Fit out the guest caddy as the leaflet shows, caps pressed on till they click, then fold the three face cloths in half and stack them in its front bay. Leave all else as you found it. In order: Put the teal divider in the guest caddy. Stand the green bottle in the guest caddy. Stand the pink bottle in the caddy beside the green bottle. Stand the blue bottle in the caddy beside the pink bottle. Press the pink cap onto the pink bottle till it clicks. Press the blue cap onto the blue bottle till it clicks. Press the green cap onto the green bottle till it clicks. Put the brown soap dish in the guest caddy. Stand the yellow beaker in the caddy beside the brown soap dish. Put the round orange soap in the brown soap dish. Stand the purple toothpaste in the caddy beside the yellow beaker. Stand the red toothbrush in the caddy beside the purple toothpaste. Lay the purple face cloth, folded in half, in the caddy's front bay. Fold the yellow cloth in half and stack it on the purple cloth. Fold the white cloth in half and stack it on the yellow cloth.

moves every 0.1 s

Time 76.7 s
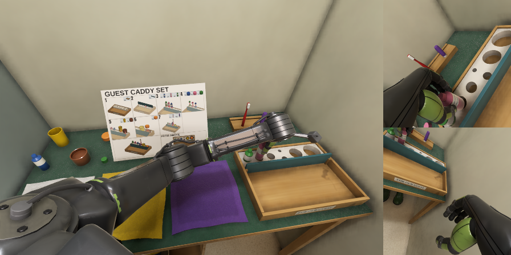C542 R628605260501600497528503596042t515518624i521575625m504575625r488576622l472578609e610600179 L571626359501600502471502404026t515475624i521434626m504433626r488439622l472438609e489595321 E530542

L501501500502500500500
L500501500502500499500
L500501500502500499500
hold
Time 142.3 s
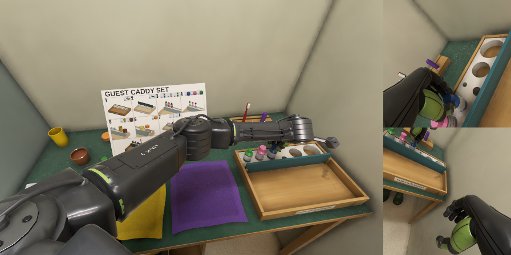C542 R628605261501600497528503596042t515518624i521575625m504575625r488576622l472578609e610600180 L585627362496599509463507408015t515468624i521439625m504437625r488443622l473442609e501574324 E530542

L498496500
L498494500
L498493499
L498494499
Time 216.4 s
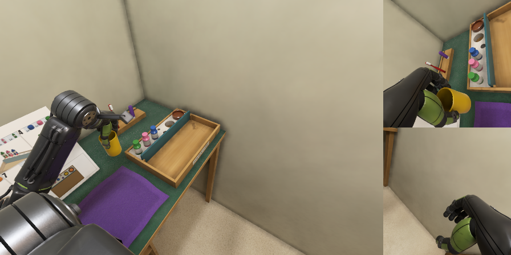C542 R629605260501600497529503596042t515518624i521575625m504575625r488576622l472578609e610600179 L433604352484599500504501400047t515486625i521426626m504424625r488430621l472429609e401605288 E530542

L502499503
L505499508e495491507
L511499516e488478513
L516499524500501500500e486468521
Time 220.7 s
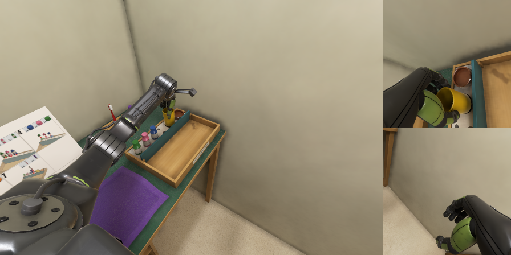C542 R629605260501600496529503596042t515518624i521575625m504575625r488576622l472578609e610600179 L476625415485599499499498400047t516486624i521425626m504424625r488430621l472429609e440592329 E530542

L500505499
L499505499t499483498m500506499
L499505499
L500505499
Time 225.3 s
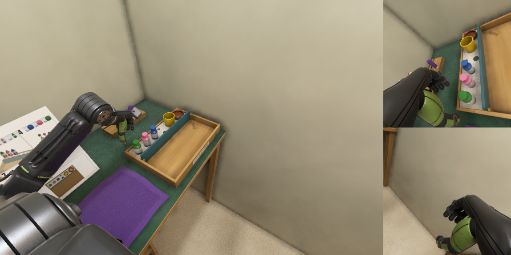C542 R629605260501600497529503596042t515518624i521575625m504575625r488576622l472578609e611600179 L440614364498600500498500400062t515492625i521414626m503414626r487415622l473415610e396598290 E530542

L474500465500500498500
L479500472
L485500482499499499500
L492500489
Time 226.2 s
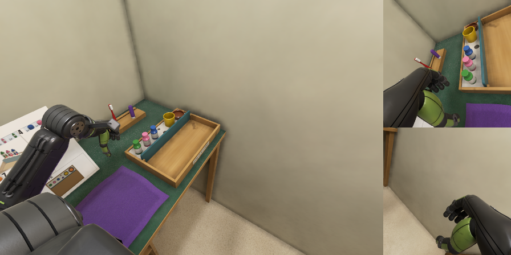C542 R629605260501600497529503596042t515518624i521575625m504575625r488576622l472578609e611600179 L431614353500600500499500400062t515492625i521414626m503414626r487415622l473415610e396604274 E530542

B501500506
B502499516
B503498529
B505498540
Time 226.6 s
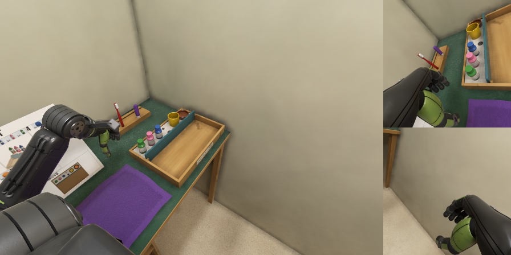C542 R629605260501600497529503596042t515518624i521575625m504575625r488576622l472578609e611600179 L431615353500600499499499400062t515492625i521414626m503414626r487415622l473415610e396604274 E530542

B506497551
B507497559
B508496566
B509496573
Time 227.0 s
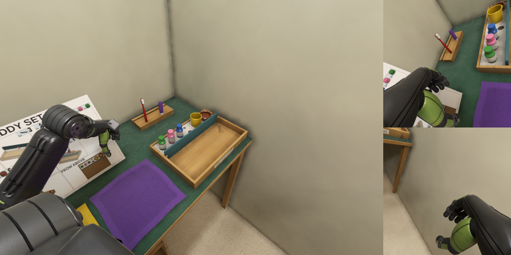C542 R629605260501600497529503596042t515518624i521575625m504575625r488576622l472578609e612600183 L431614353500600499499499400062t515492625i521414626m503414626r487415622l473415610e395604272 E530542

B509496577
B509496579
B509496578
B509496577
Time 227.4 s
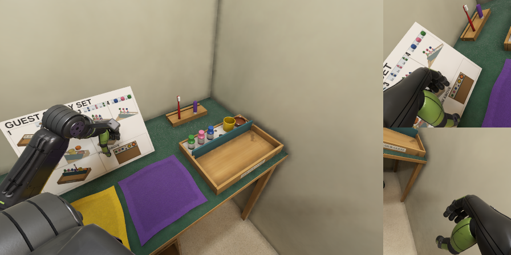C542 R629605260501600497529503596042t515518624i521575625m504575625r488576622l472578609e610600179 L431614353500600499499499400062t515492625i521414626m503414626r487415622l473415610e396604274 E530542

B509496573
B508496568
B507497560
B506498552
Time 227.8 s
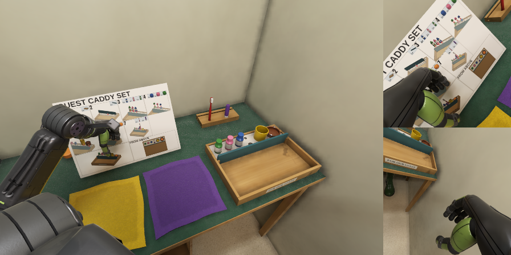C542 R629605260501600496529503596042t515518624i521575625m504575625r488576622l472578609e612600182 L431614353500600499499499400062t515492625i521414626m503414626r487415622l473415610e395604272 E530542

B505498542
B504498530
B503499518
hold
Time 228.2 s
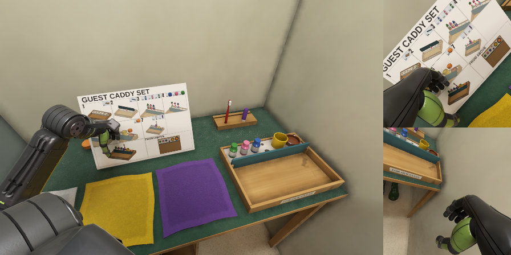C542 R629605260501600496529503596042t515518624i521575625m504575625r488576622l472578609e610600179 L431614353500600499499499400062t515492625i521414626m503414626r487415622l473415610e396604274 E530542

hold
hold
hold
hold
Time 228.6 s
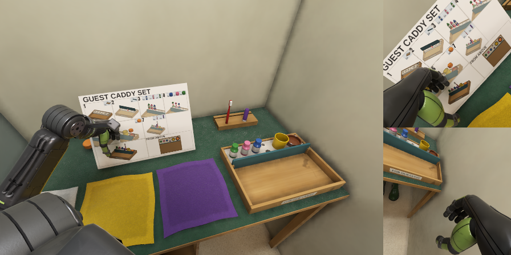C542 R629605260501600497529503596042t515518624i521575625m504575625r488576622l472578609e611600179 L431614353500600499499499400062t515492625i521414626m503414626r487415622l473415610e396604274 E530542

hold
L496500499
L490500499
L482501497
L473501496
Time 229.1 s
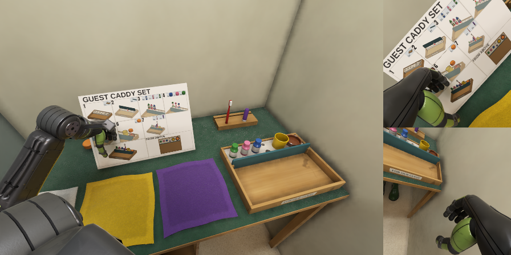C542 R629605260501600497529503596042t515518624i521575625m504575625r488576622l472578609e610600179 L427615353500600499499499400062t515492625i521414626m503414626r487415622l473415610e396605272 E530542

L463502495
L455502494
L449503493
L447503493
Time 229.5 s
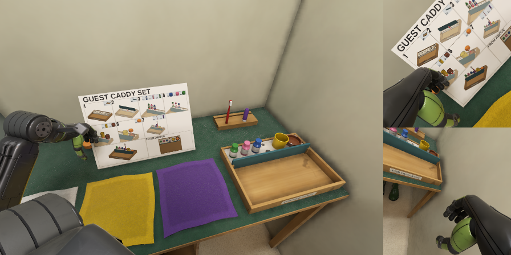C542 R629605260501600497529503596042t515518624i521575625m504575625r488576622l472578609e611600179 L408616350500600499499499400062t515492625i521414626m503414626r487415622l473415610e396606263 E530542

L447504494
L448505497501499500500
L452507506
L458509516
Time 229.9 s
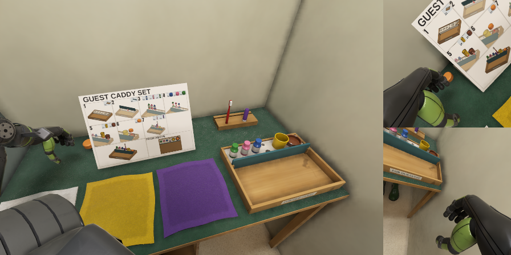C542 R629605260501600497529503596042t515518624i521575625m504575625r488576622l472578609e611600180 L386619350501600500500500400062t515492625i521414626m503414626r487415622l473415610e395605261 E530542

L469511526500500500500
L479513534500500499500
L487513539
L492513540500500500500
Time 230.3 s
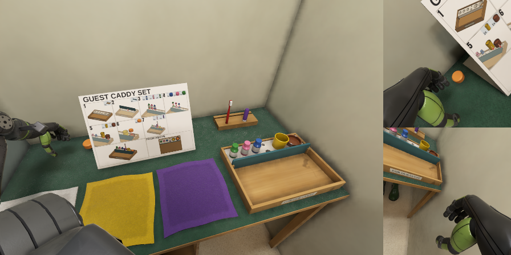C542 R629605260501600497529503596042t515518624i521575625m504575625r488576622l472578609e611600179 L376624363502600500500500400062t515492625i521414626m503414626r487415622l473415610e392600272 E530542

L495513540500500500500
L497512538501500499500
L501512531
L505512523
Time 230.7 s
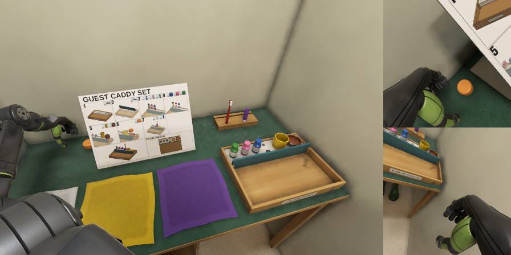C542 R629605260501600497529503596042t515518624i521575625m504575625r488576622l472578609e611600179 L374631378504600499499499400062t515492625i521414626m503414626r487415622l473415610e393596285 E530542

L510512517
L512512513
L514512511
L514512509500499500500
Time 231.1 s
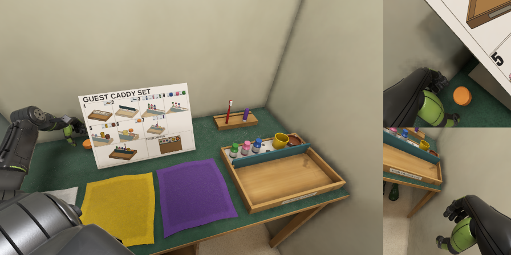C542 R629605260501600497529503596042t515518624i521575625m504575625r488576622l472578609e611600179 L378637384503600500499500400062t515492625i521414626m503414626r487415622l473415610e395597289 E530542

L512509506
L508506504
L505503502
hold
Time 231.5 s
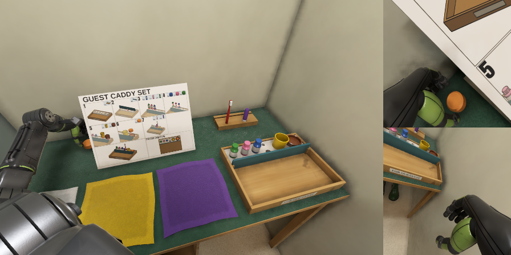C542 R629605260501600497529503596042t515518624i521575625m504575625r488576622l472578609e611600179 L381640386504600500500500400062t515492625i521414626m503414626r487415622l473415610e396598290 E530542

hold
hold
L501502499t500498500i500499500m501501500r500501500l499498499
L502507499t501493500i500502500m501502500l499498499
L502510500t500498500i500499500m500501500l499498499
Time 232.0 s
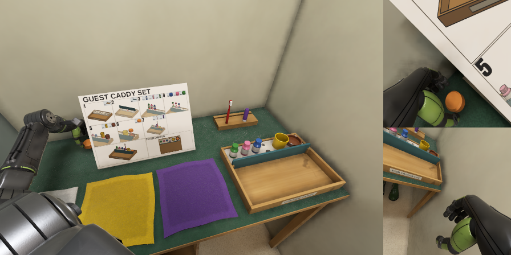C542 R629605260501600497529503596042t515518624i521575625m504575625r488576622l472578609e611600179 L382642386504600500500500400060t515490625i521414626m504415626r487415622l473416611e397599290 E530542

L502511500t500494500i500503500m500502500
L502510500t500503500i500501500m500500499
L502508499
L501504499m500499500
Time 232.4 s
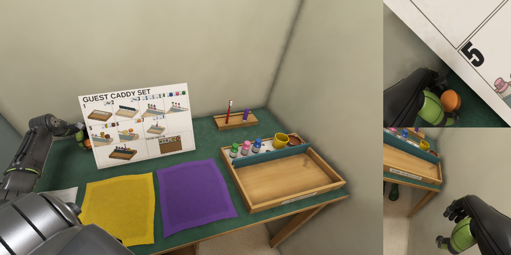C542 R629605260501600497529503596042t515518624i521575625m504575625r488576622l472578609e611600179 L383646386504600500500500400058t515489625i521416626m504416625r487415622l473417611e398600290 E530542

L501501499
hold
hold
Lt500495500i500503500m500505500r500505500l499497498
Ll499497498
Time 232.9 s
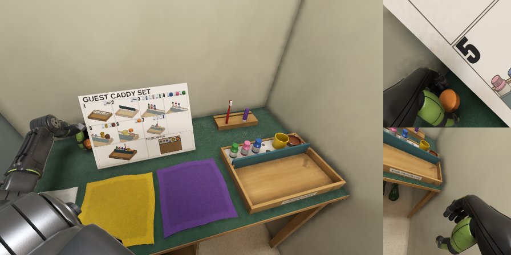C542 R629605260501600497529503596042t515518624i521575625m504575625r488576622l472578609e611600179 L383647386504600500500500400058t515490625i521416626m504416625r487416622l473417611e398600290 E530542

Li500503500m500505500r500505500l499497498
Lt500496500i500504500m500505500r500505500l499497498
Lt500496500i500505500m500505500r500505500l499497498
Lt500496500i500506500m500505500r500505500l499497498
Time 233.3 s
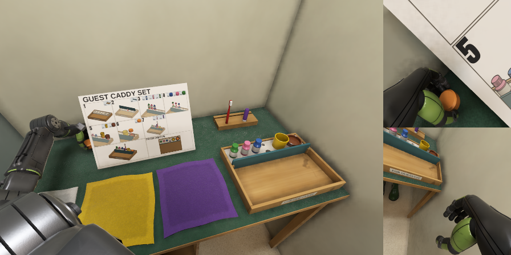C542 R629605260501600497529503596042t515518624i521575625m504575625r488576622l472578609e611600179 L383647386504600500500500400047t515484625i521421626m504423625r487423622l473418611e398600290 E530542

Lt500496500i500506500m500505500r500505500l499492498
Lt500501500i500507500m500500499r500505500
Li500507500r500505500
Lt500497499i500503499m500502499r500505500
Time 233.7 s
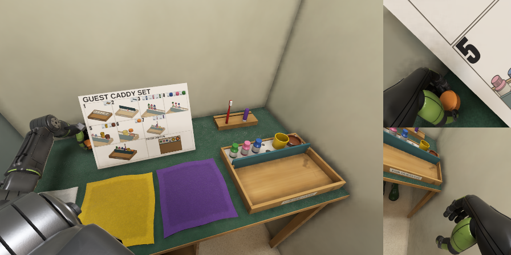C542 R629605260501600497529503596042t515518624i521575625m504575625r488576622l472578609e611600179 L383647386504600500500500400044t515484625i521427626m504424625r487428622l472411609e398600290 E530542

L500499500t500490499i500503499m500503500
Lt501484498i500504499m500504500
L501499500501500500500t501484498i500506499m500504500
Li499508498m500505499
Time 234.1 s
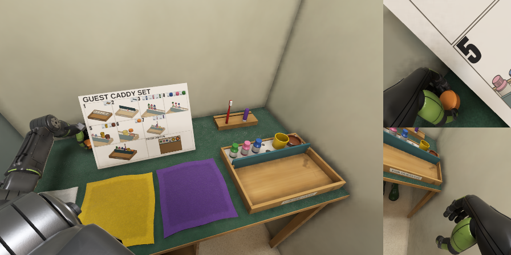C542 R629605260501600497529503596042t515518624i521575625m504575625r488576622l472578609e611600179 L383647387504600500500500400041t515482625i521427626m504424625r487432622l472410609e398600290 E530542

L500499499t501487498m500506499
Lr500502499
hold
L501498500
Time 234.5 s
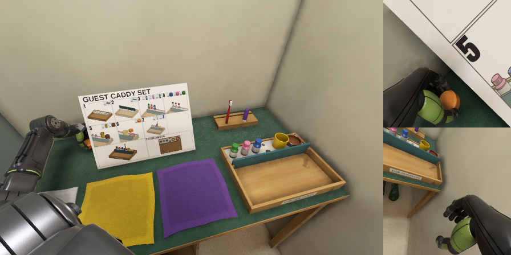C542 R629605260501600497529503596042t515518624i521575625m504575625r488576622l472578609e611600179 L383647386504600501500501400041t516482625i521428625m504425625r487433621l472410609e398601290 E530542

L500494499
L500489499
L499484498
L497479497
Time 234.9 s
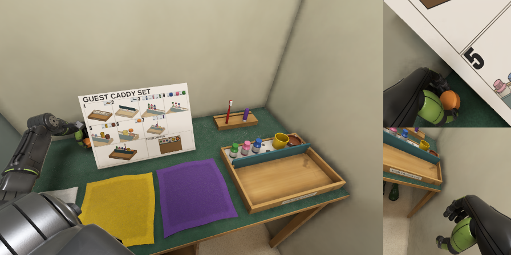C542 R629605260501600497529503596042t515518624i521575625m504575625r488576622l472578609e611600179 L382643386504600500500500400041t516482625i521428625m504425625r487433621l472410609e397600289 E530542

L493477494
L487477489
L482475483
L481474476t499486498r500500501e488492483
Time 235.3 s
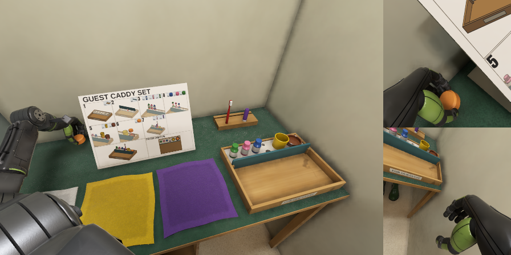C542 R629605260501600497529503596042t515518624i521575625m504575625r488576622l472578609e611600179 L377634382504600501500501400041t516482625i521428625m504425625r487433621l472410609e394597287 E530542

L489476465e491500473
L500478456
L507480451
L513481450
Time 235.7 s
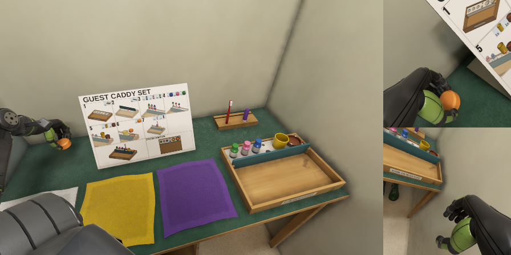C542 R629605260501600497529503596042t515518624i521575625m504575625r488576622l472578609e611600179 L375625367503600501500501400041t515482625i521428625m504425626r487433622l472410609e392600272 E530542

L523483455499501500500
L534484462
L544487476
L551490489
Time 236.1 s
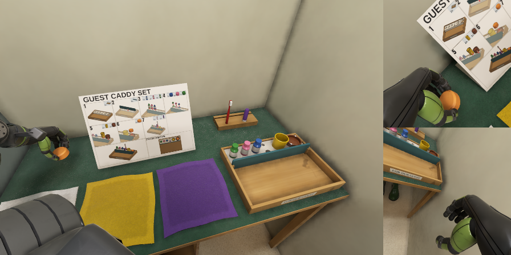C542 R629605260501600497529503596042t515518624i521575625m504575625r488576622l472578609e611600180 L388618349503600501500501400041t515482625i521428625m504425626r487433622l472410609e395605260 E530542

L555492500
L556494505
L554494507499500500500t501486497i500507499m500506498r500501499
L550494506
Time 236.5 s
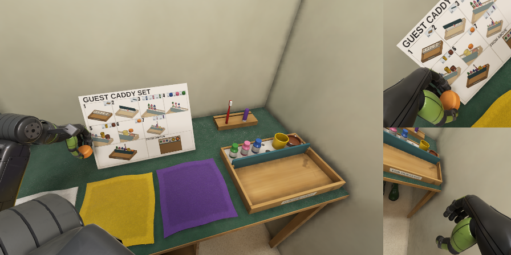C542 R629605260501600497529503596042t515518624i521575625m504575625r488576622l472578609e611600179 L411615350503600500500500400041t515482625i521428625m504425625r487433622l472410609e396606263 E530542

L542495505
L534496504
L523497502
L514498501
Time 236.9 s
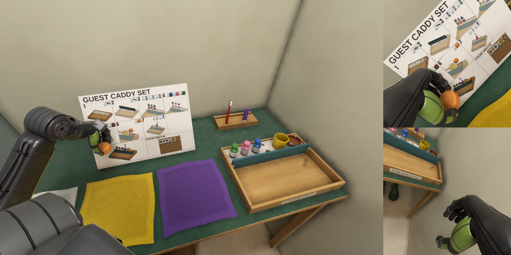C542 R629605260501600497529503596042t515518624i521575625m504575625r488576622l472578609e610600179 L426613351503600500500500400041t515482624i521428626m504425625r487433621l472410609e395605270 E530542

hold
hold
L500499500
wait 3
L500500501
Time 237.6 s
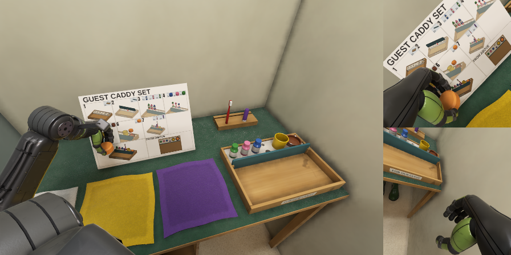C542 R629605260501600497529503596042t515518624i521575625m504575625r488576622l472578609e610600179 L427613351503600500500500400041t515482624i521428626m504425625r487433621l472410609e396605270 E530542

hold
hold
L501499500
hold
hold
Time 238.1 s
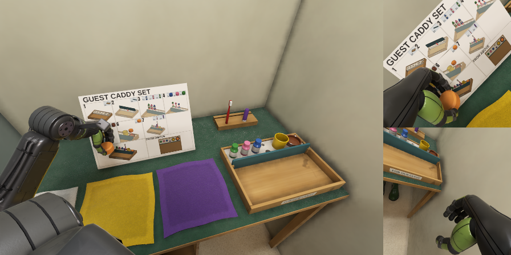C542 R629605260501600497529503596042t515518624i521575625m504575625r488576622l472578609e610600179 L427613351503600500500500400041t515482624i521428626m504425625r487433621l472410609e396605271 E530542

B500500498
B500500490
B500500478
B500500466
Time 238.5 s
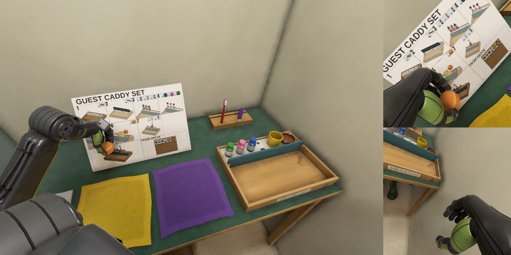C542 R629605260501600497529503596042t515518624i521575625m504575625r488576622l472578609e611600179 L428613351503600500500500400041t515482624i521428626m504425625r487433621l472410609e396605271 E530542

B500500455
B500500445
B500500437
B500500431
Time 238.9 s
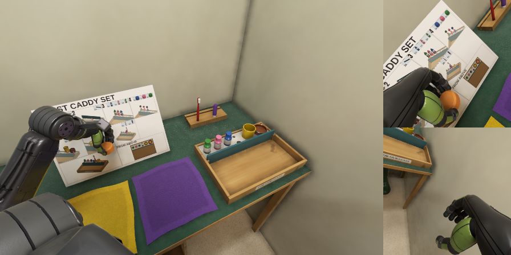C542 R629605260501600497529503596042t515518624i521575625m504575625r488576622l472578609e610600179 L427613351503600500500500400041t515482624i521428626m503425625r487433621l472410609e396605271 E530542

B500500426
B500500423
B500500422
B500500422
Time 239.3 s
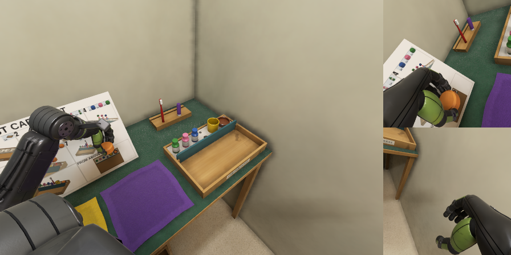C542 R629605260501600497529503596042t515518624i521575625m504575625r488576622l472578609e612600183 L427613351503600500500500400041t515482624i521428626m503425625r487433621l472410609e394605268 E530542

B500500423
B500500427
B500500434
B500500442
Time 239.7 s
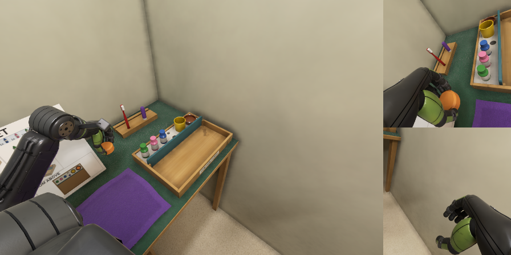C542 R629605260501600497529503596042t515518624i521575625m504575625r488576622l472578609e611600182 L427613351503600500500500400041t515482624i521428626m504425625r487433621l472410609e395605268 E530542

B500500450
B500500460
B500500471
B500500483
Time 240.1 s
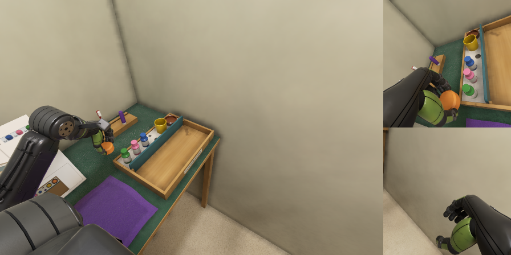C542 R629605260501600497529503596042t515518624i521575625m504575625r488576622l472578609e611600180 L427613351503600500500500400041t515482624i521428626m504425625r487433621l472410609e395605270 E530542

hold
hold
L502499503 B500500500
L506499508500499500500
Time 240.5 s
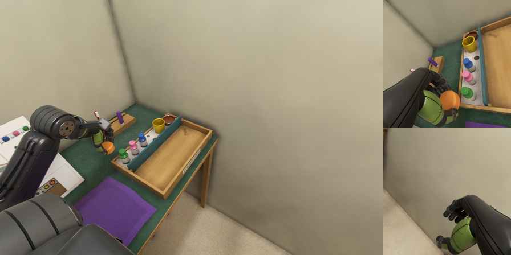C542 R629605260501600497529503596042t515518624i521575625m504575625r488576622l472578609e611600179 L428613352503600500500500400041t515482624i521428626m503425625r487433621l472410609e396605271 E530542

L511499516500498500500
L515499523500498500500
L520499531500498500500
L524498536500497500500
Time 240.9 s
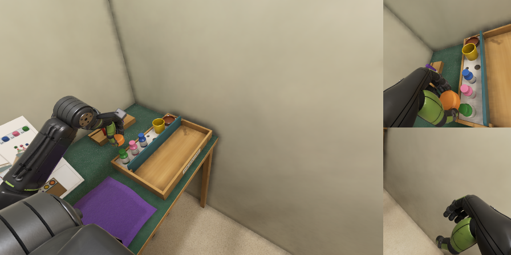C542 R629605260501600497529503596042t515518624i521575625m504575625r488576622l472578609e610600179 L435613363503600499503499400041t515482624i521428626m503425625r487433621l472410609e395601282 E530542

L526498538501496499500
L527498539501496499500
L527498539501496499500
L526498539501496499500
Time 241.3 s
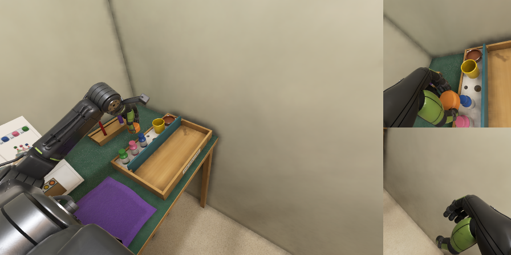C542 R629605260501600496529503596042t515518624i521575625m504575625r488576622l472578609e610600179 L447613380504600500509500400041t515482624i521428626m503425625r487433621l472410609e398593300 E530542

L526498538501496499500e528497537
L526498539501496499500e535505535
L528499539501497499500
L528499538501497499500
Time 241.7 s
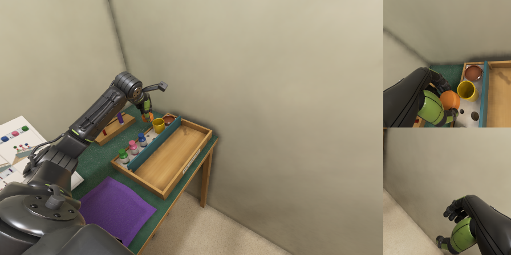C542 R629605260501600496529503596042t515518624i521575625m504575625r488576622l472578609e610600179 L458613397505600500514500401041t515482624i521428626m503425625r487433621l472410609e412593315 E530542

L528498538501497499500
L528498537501496499500
L526500535501497500500
L523503531500497500500
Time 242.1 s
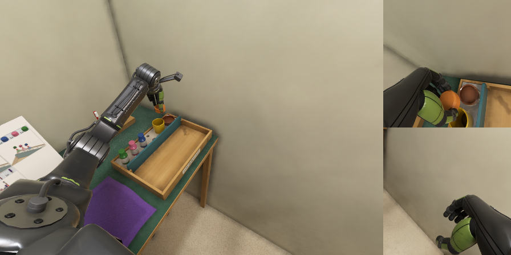C542 R629605260501600496529503596042t515518624i521575625m504575625r488576622l472578609e610600179 L469613413505600501519500402041t515482624i521428626m503425625r487433621l472410609e430591326 E530542

L518508523
L513512515501499499500
L507515509
L504517505
